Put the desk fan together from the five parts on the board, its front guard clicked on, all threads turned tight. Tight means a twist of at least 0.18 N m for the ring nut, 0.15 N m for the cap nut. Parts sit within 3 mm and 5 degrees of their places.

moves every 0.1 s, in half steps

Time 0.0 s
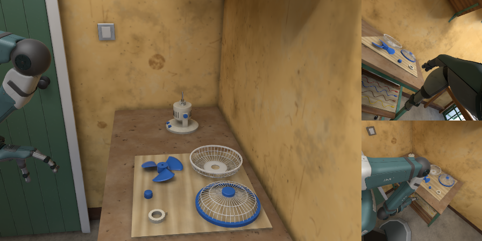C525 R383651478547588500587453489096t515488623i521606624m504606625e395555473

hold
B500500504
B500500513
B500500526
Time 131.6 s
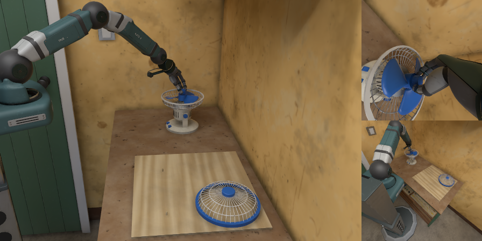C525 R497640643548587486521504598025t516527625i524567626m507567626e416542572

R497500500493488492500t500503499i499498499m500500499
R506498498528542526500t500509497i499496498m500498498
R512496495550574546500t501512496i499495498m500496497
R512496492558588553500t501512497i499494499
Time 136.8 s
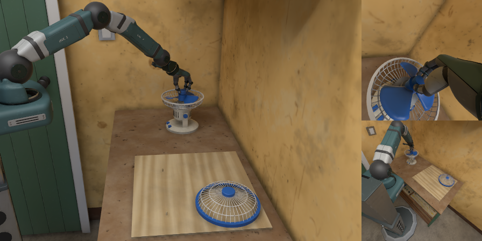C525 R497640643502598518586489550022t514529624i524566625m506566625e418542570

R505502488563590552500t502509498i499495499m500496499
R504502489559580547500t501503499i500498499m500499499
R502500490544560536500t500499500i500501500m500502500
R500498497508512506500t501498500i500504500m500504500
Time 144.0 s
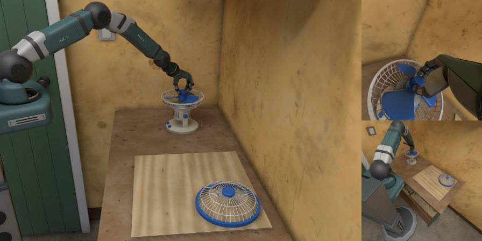C525 R498640643503598517585488551027t515526623i524569625m506568624e418541569

R491500511438408445500
R488502510438408445500
R488504508438410445500t501501501i500496500m501497501
R490502503446420452500
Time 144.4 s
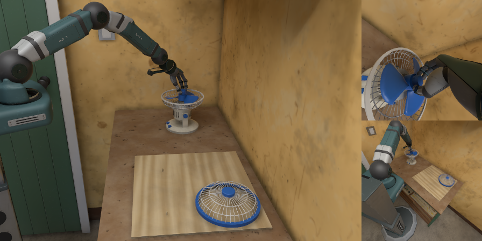C525 R497640643540591488533498594026t515526623i524568625m506567625e416542572

R491500502459438461500t500502501m500502501
R497500500492488494500t500499501i500499500m500499500
R506500498526540525500t500504499i499497499m500497499
R512498495550576546500t501510498i499495499m500493498
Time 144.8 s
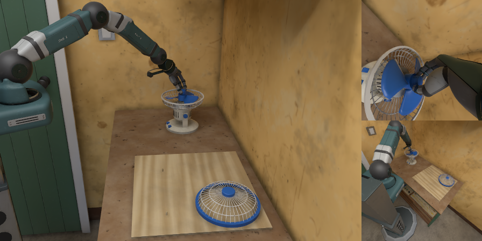C525 R497640643543589487528501596026t515526624i524567625m506567625e416542572

R512498492558588553500t501512497i499494499
R511498491562592555500t501511497i499494498m500493497
R509500489562592555500
R508502488562592555500i499494498
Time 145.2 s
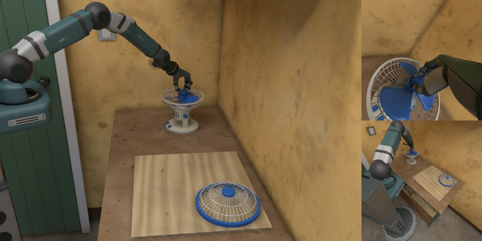C525 R497640643502598518586489550022t515528624i524566625m507566624e418542570

R505504488563588552500t500508498i499495499m500496499
R502502487559580547500t500503499i500499500m500499500
R501500489544562536500t500499500i500502500m500501500
R500498497508512506500t501498500i500503500m500503500
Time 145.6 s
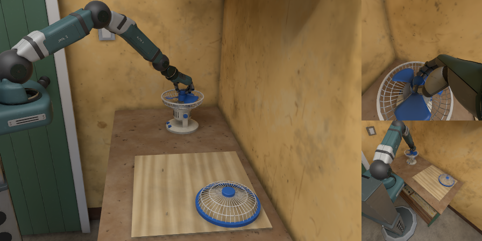C525 R498640642493584553600508501026t514526624i524567625m507567625e419541568

R500498506472460477500
R499498511448428458500
R496496511439414450500
R493496511436410447500i500501500
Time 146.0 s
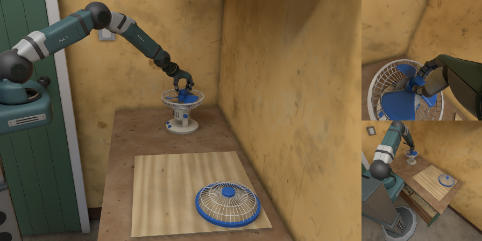C525 R498640643503598518585489551029t515525624i524569625m507569624e418542569

R491500511438408445500
R488502510438408445500i500501500m500501500
R488504508438410445500t500503501i500496500m500496501
R490500503446418449500
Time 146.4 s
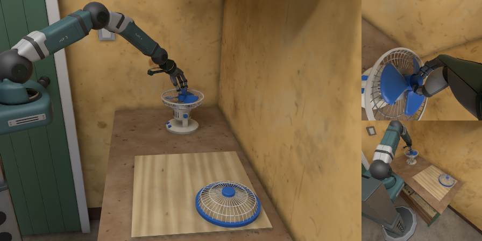C525 R497640643539591488533499594026t516526624i524568625m507568625e416542572

R491500502459438461500t500503500i500496500
R497500500492488494500t500503499i499500500m499500499
R504500499526540525500t500508498i499497499m499498498
R510500497550574546500t501513496i499495498m500496497
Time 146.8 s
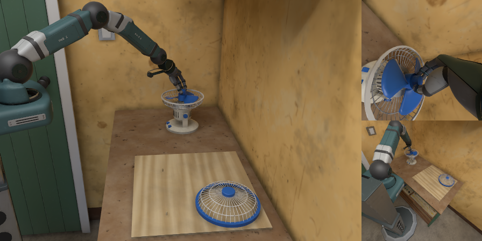C525 R497640643539591488534498594024t514528624i524567625m506567625e416542572

R510498494560588554500m500495498
R512498492561592556500t503513496i499493498m500493498
R511500491562592555500t503512497
R509502489564592553500i499492498
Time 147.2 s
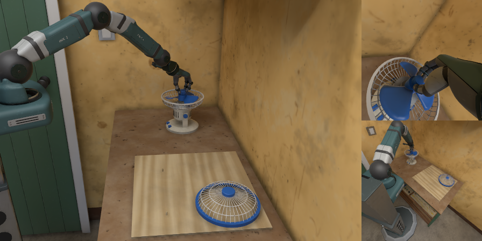C525 R497640643505599513581488557022t515529623i524567625m506566624e418542570

R505504488564590553500t502509498i499494499m500496499
R504502489559580547500t500503500i500498500m500499500
R502500490544562536500t500499500i500502500m500502500
R502498499508512506500t500499499i500503499m500503500
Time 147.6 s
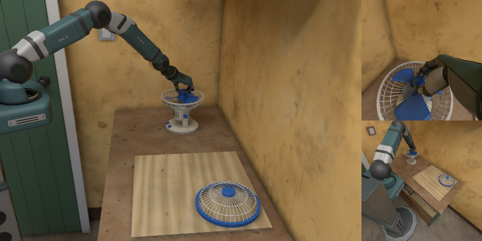C525 R498640642493584553600508501025t514526624i524568625m506566624e419541568

R500498506472460477500t501500499i500502500
R499498511448428458500
R496498511439414450500
R493498511438410445500
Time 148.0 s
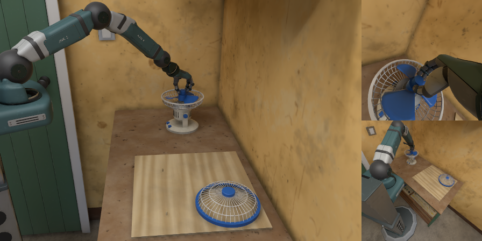C525 R498640643503598517585489551027t515526623i524569625m506568624e418542569

R491498511438408445500
R488502510438408445500
R488504508438408445500t500497501i500495500m500497501
R490502503446418449500
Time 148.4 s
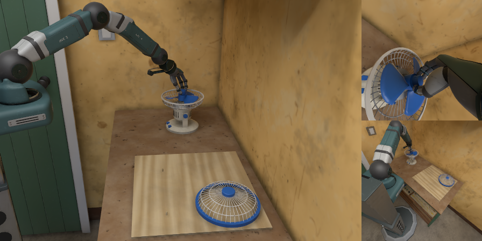C525 R497640643540591488533499595027t515525624i524568626m506567625e416542572

R491500502459438461500t501501500i499499499m500501500
R497500500492490494500t501508499i499498499m500500499
R506500498526540528500t501513497i499495498m500497498
R512498495550576546500t501510498m500497499
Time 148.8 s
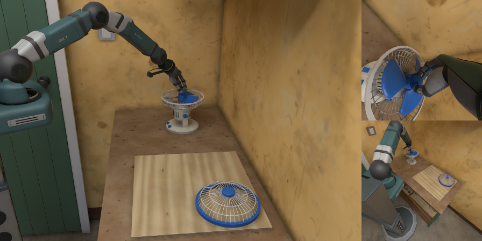C525 R497640643538592488535498594024t515528623i524567625m506567624e416542572

R513498494558588553500m500496499
R512498492562592555500t502509498i499494499
R511500491562592555500
R508502488564592553500t502511498i499493499m500495499
